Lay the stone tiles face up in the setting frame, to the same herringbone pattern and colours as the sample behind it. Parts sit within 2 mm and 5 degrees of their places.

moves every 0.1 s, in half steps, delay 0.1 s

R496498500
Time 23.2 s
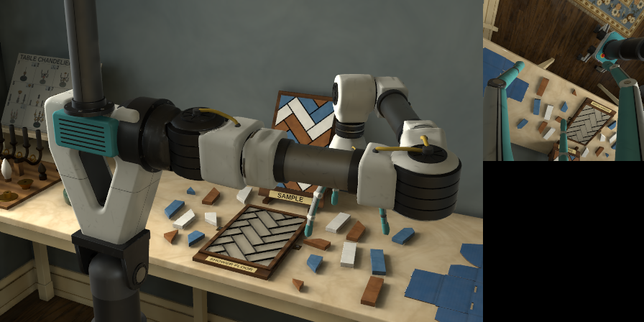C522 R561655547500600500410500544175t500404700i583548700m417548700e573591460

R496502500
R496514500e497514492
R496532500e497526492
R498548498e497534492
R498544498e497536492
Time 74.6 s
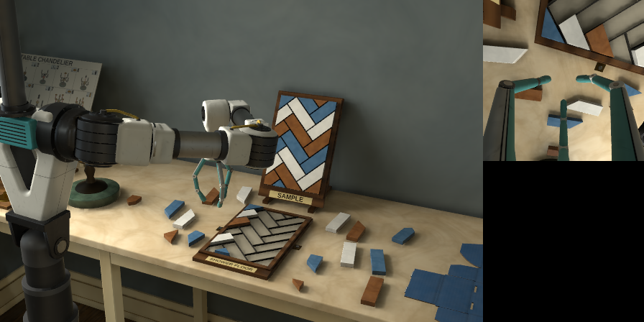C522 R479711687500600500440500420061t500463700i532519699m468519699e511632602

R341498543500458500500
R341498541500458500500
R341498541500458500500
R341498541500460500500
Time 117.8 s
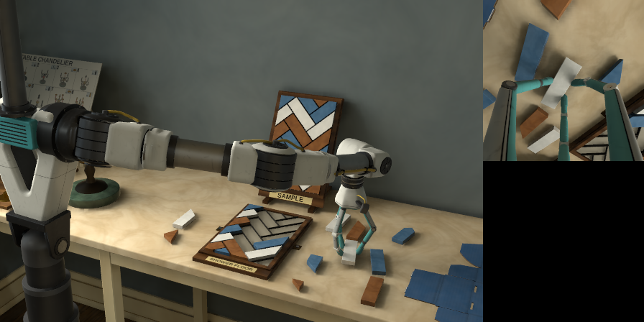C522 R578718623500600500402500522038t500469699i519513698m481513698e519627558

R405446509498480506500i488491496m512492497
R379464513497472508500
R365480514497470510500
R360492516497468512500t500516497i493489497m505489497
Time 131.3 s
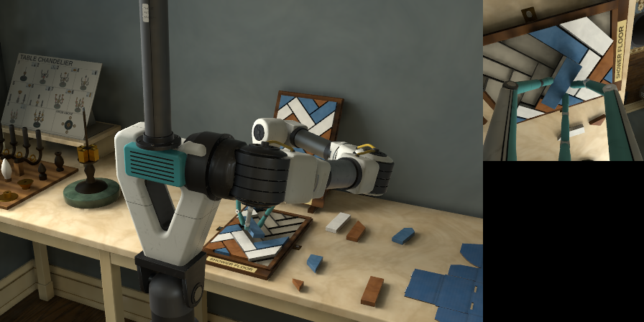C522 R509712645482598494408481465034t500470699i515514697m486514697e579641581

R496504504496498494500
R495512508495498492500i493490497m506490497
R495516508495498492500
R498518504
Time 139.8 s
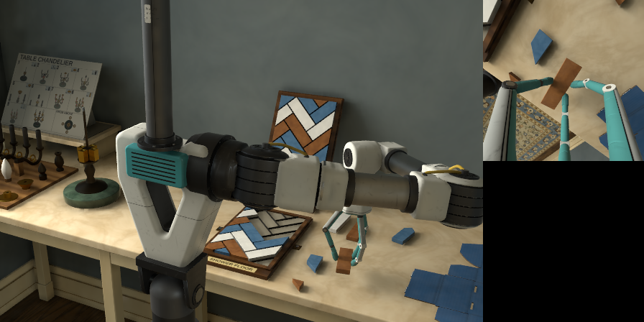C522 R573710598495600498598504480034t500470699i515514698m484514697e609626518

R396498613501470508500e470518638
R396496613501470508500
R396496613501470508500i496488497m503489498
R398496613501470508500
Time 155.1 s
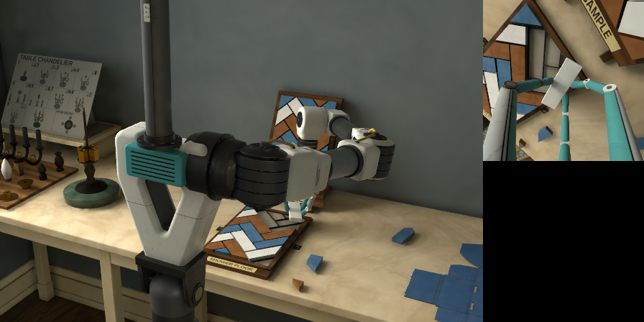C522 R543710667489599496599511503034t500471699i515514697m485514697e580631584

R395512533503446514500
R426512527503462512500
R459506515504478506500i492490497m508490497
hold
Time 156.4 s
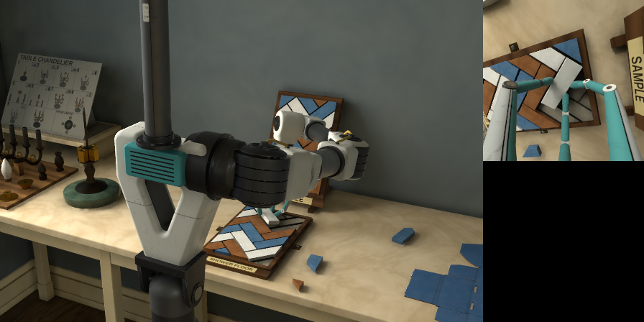C522 R525716673483598494592518535034t500471699i515514697m485514697e567636593

hold
hold
Rt500512498i495492498m505492498
Rt500504499i498497499m502497499
Rt500499500i501500500m499500500
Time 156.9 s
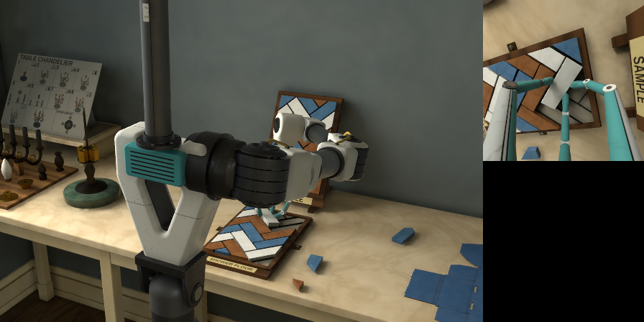C522 R525717673483598494592518535034t500470699i515514697m485514697e567637593

Rt500499500i501501500m499501500
Rt500499500i502501500m498501500
R498494498500500498500t500498500i504501500m496501500
R498486498t500493500i512504501m488504501
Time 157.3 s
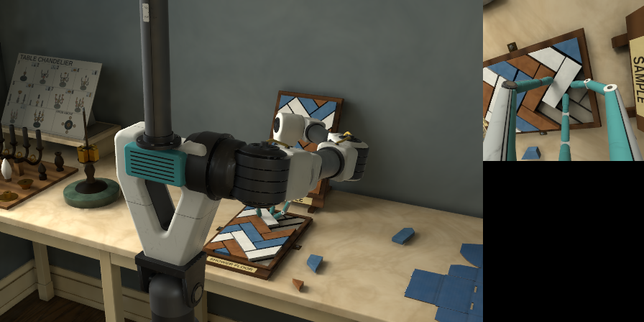C522 R525717673483598494592518535037t500469699i516515697m484515697e567637593

R496478498t500488500i517506502m483506502
R490468499500502500500t500489500i516505501m484505501
R476464498500508498500t500495500i509503501m491503501
R440470498498520494500t500500501i504501500m496501500
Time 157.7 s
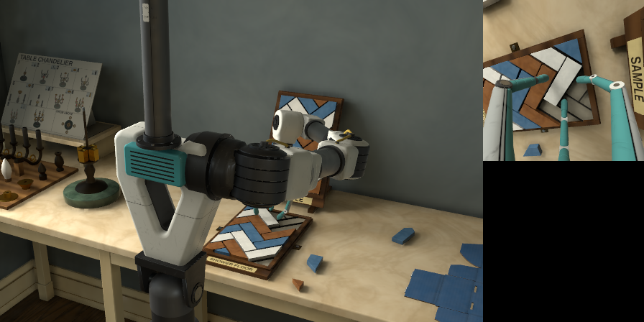C522 R524715673483598494592518535064t500458699i531520699m469520699e567635593

R400482495497532490500t500501500
R370492493497542488500i501500500m499500500
R356496492497548488500
R354496491499550488500
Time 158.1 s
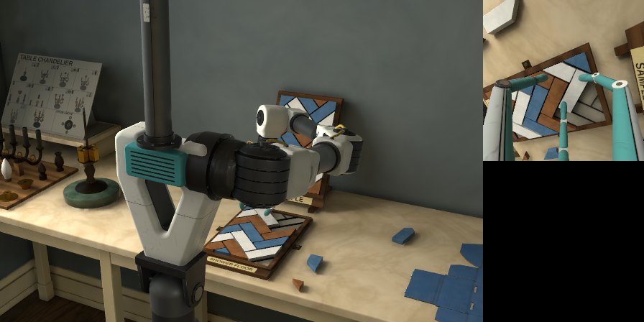C522 R512711673487599495597514520073t500457699i537522699m463522699e562633597

R352496491501550488500
R352498491501550488500
R352500493501550488500
R352514493503552490500
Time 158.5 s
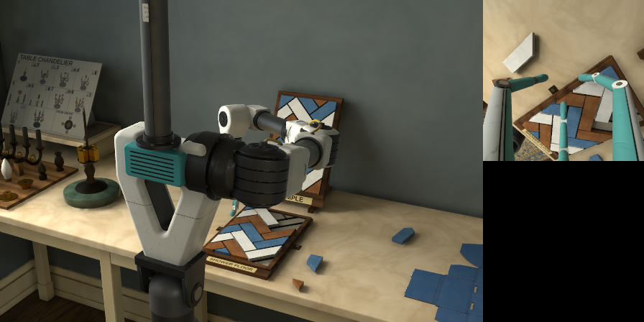C522 R488711672493600497599507491073t500457699i537522699m463522699e548632604

R358530492503550490500
R382538491503540492500
R414532494502528494500
R452522497502516496500
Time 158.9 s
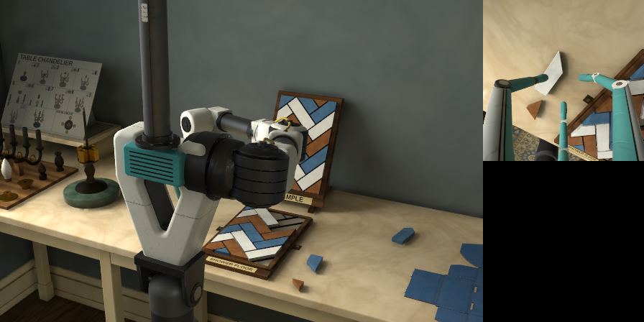C522 R465715671498600499593501464073t500457699i537522699m463522699e530633609

R478510496
hold
hold
hold
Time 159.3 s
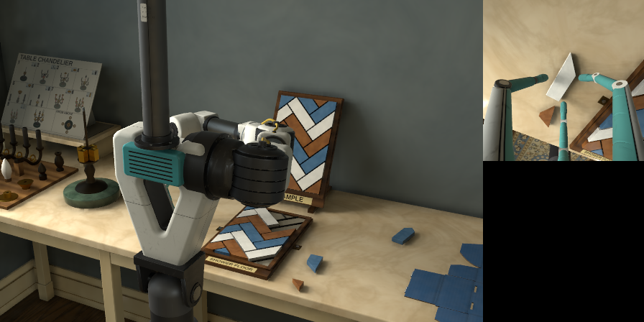C522 R459718671500600500591500458073t500457699i537522699m463522699e524635610

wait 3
R500498498
hold
hold
R500512500t500505500i496497500m504497500
R502522502t500511500i491494500m509494500
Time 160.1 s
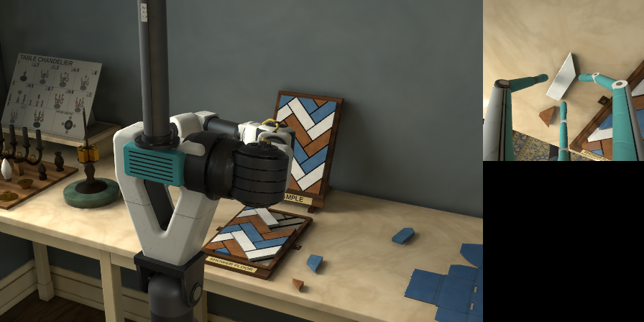C522 R459718671500600500591500458073t500457699i537522699m463522699e524635610

R502522502t500512500i490494500m510494500
R500512500t500512500i490494500m510494500
Rt500512500i490494500m510494500
Rt500502499i498498499m502498499
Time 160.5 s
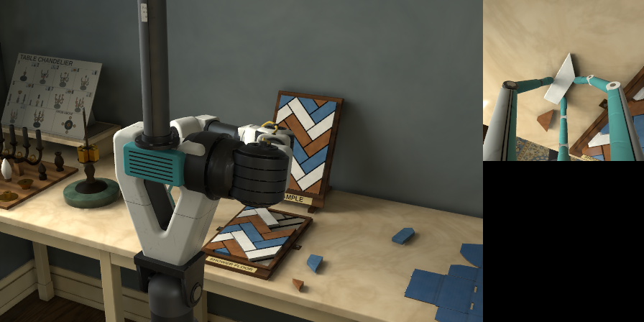C522 R460721671500600500591500458047t500470700i526516700m474516700e523636610

Rt500506497i494494497m506494497
Rt500512496i488490495m512490495
Rt500514497i487489496m513489496
Rt500516497
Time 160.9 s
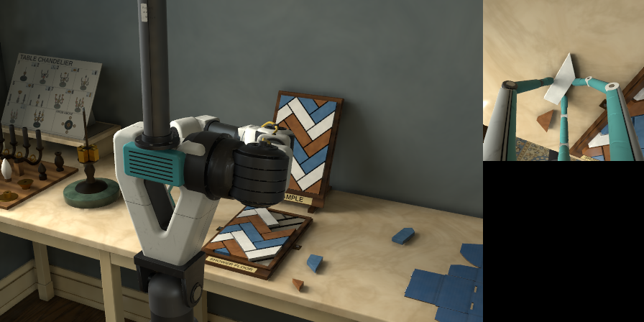C522 R460721671500600500591500458040t500470699i520514698m480514698e524636610

Rt500515497i494489498m507489498
Rm505488498
Ri496488498
hold
R498492498i496487497m504487497
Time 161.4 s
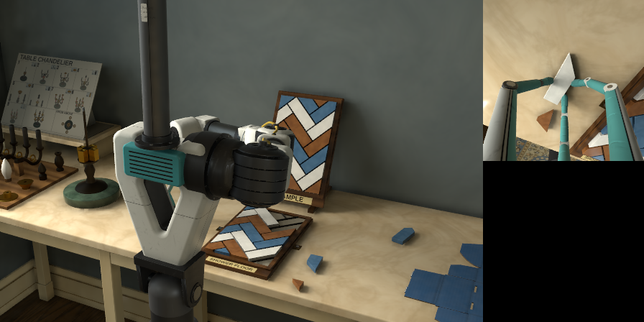C522 R460721671500600500591500458038t500470699i519514698m481514698e524636610

R498482498500502500500
R504462498i497488497m503487497
R518442495498506500500
R555438488496516498500i498488498m502488498
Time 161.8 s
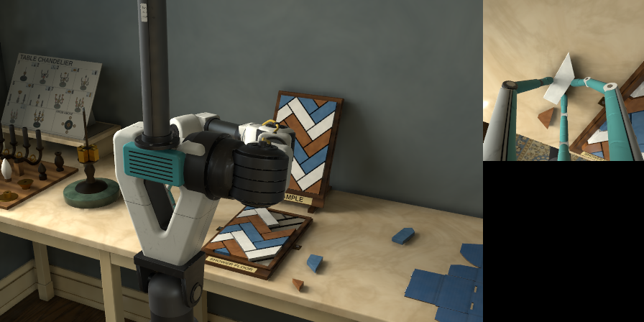C522 R460718671500600500590500457038t500469699i519513698m481512698e524635610

R594446479494528496500i490492496m511493496
R624466475492536495500
R636482472490540495500
R639492470490540495500i493491497m506491497
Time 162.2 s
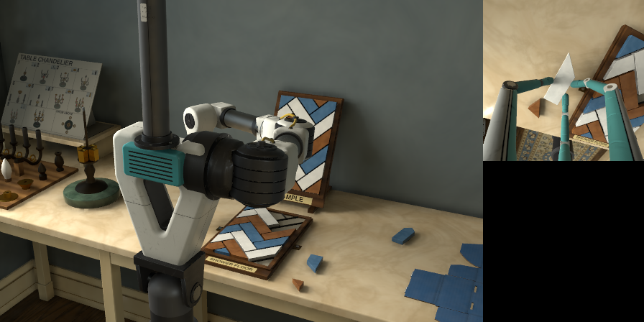C522 R476710668501600497583497444035t500470699i516514697m485514697e536631609

R639496470490540493500
R639496470492540493500m505490498
R639498470493540491500
R639498470493540491500
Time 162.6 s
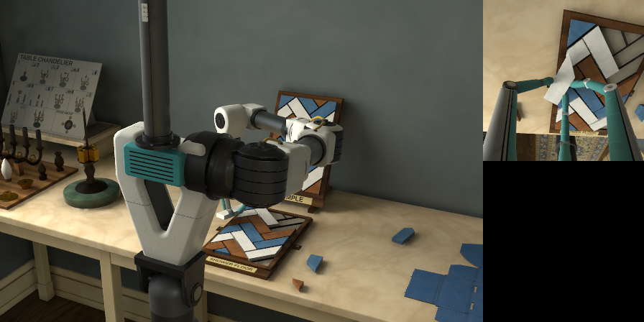C522 R499710663503600492567492426035t500470699i516514697m485514697e553630602

R639498470491540491500
R639502470491542491500
R634506472493540489500i494490498m505489497
R608508476495532492500
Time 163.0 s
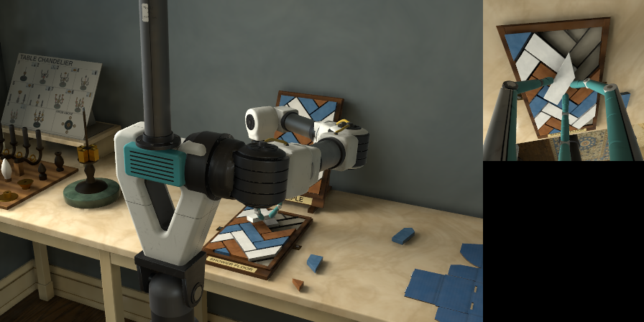C522 R523710657505599486547485413034t500470699i516514697m485514697e567630595

R578508482497522492500
R541504491496512496500
R518500495498506496500
Ri495489497m504489497
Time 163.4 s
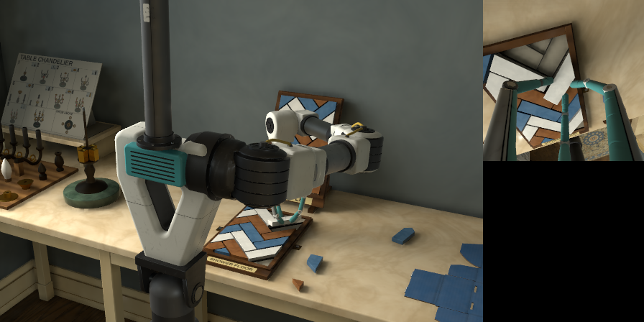C522 R536712654506598483535482408034t500470699i516513697m485513697e574629589

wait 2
Ri493492497m507492497
R496498500
R494498500
R494498502
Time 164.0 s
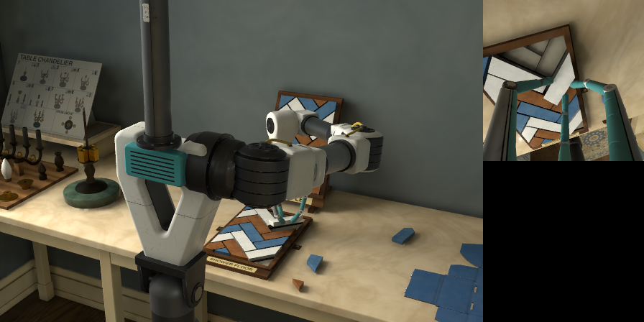C522 R537712654507598483535481408034t500470699i515514697m485514697e574629589

hold
hold
hold
R498508496504502500500
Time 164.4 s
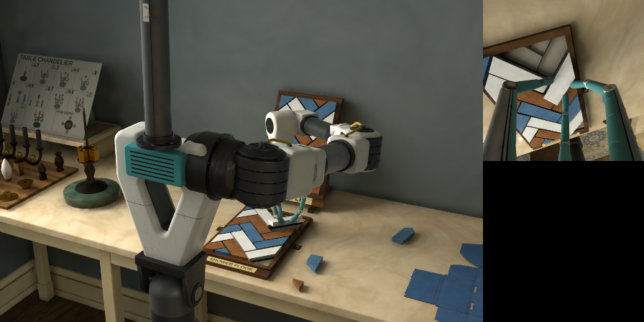C522 R536712655507598483535481408034t500470699i515514697m485514697e574629590

R498520496506502500500
R498526496
R498522496
R498514498
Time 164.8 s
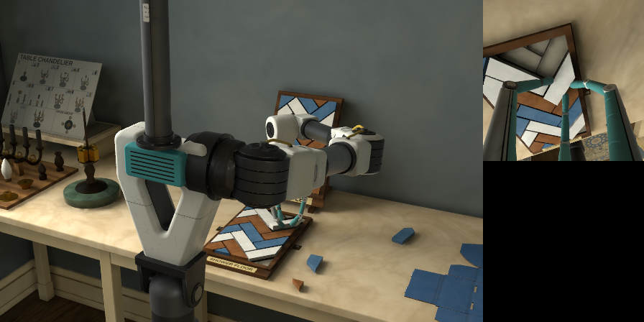C522 R536715654507599485534484407034t500470699i515514697m485514697e575631588

hold
Ri494491497m506490497
hold
hold
hold
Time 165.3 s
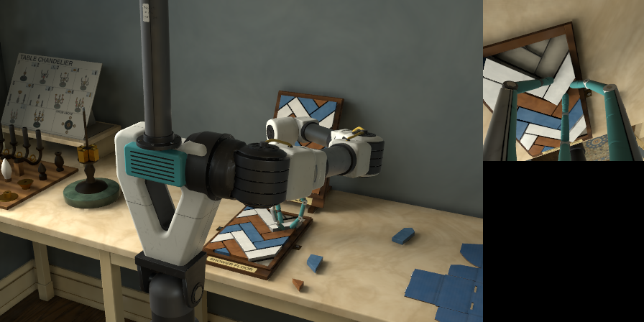C522 R536717654506599485534484407034t500470699i515514697m485514697e575632588

hold
hold
R498496498
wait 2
R498496500t500508498i497495499m503495499
Rt500499500i500500501m500500501
R498496500i501500500m499500500
Rt500499500i501501500m498501500
R498494498t500499500i502501500
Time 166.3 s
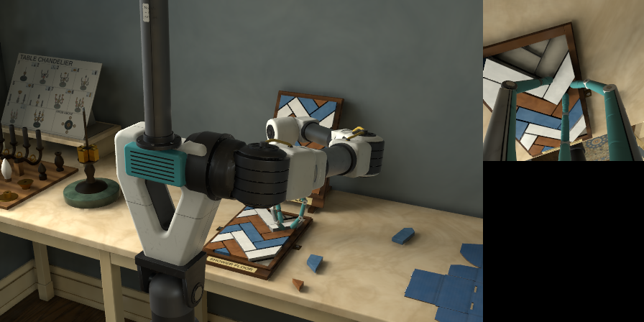C522 R536717654506599485534484407037t500468699i516514698m485514697e575632588

Rt500497500i504502500m496502500
R498488498t500492500i513505501m487505501
R498480498t500488500i518507502m482506502
R504470498500498500500t500492500i515505502m485505502
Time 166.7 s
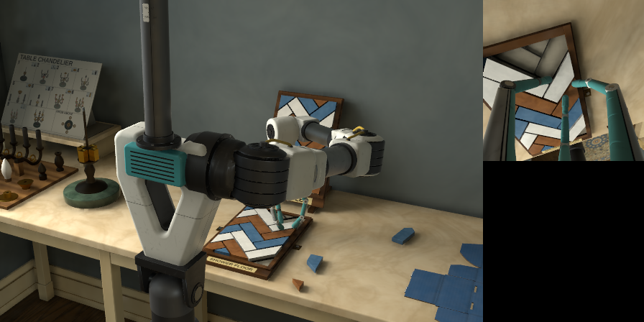C522 R537716654506599485534484407048t500464699i522517698m479517697e575631588

R518466499500496500500t500498500i508502501
R554474498502490502500i503500500m497501500
R595484495504484504500m498500500
R625492493506480506500i501500500
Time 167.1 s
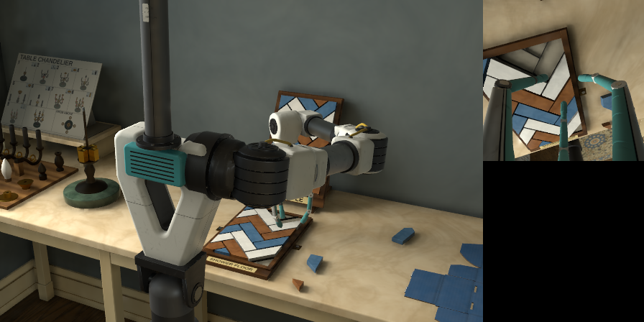C522 R540711654506599486536484408072t500457699i536521700m464522699e577629587

R639496492506478506500
R643498492506476504500
R643498492506476504500
R643498494506476504500
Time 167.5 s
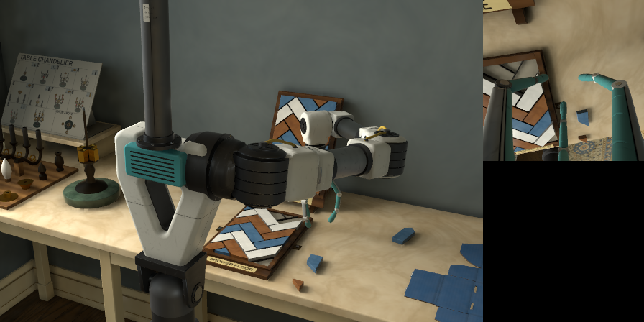C522 R562711653504599489548488413073t500457699i537521700m463522699e587628577

R643496494506476504500
R643496492508476505500
R643496492508476503500
R643498492508476503500
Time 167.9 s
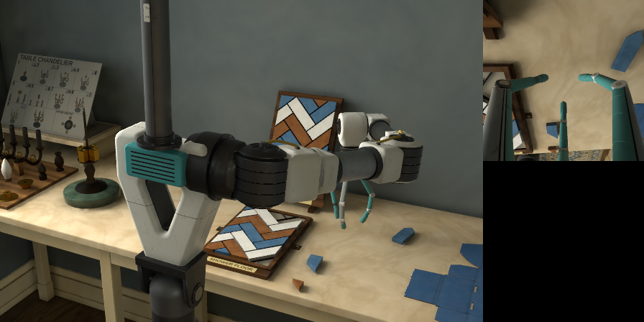C522 R586711652502600493560493420073t500457699i537521700m463522699e593627569

R643500492506476502500
R643514494506476502500
R639528494508476503500
R613536492506480500500
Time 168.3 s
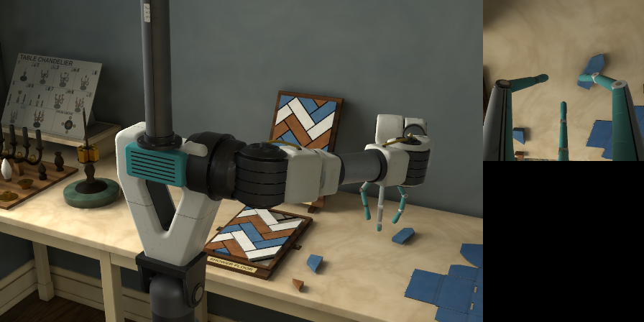C522 R610712651500600497570497429073t500457699i537521700m463522699e595627566

R581532492504486500500
R542520495
R518508497502496498500
hold
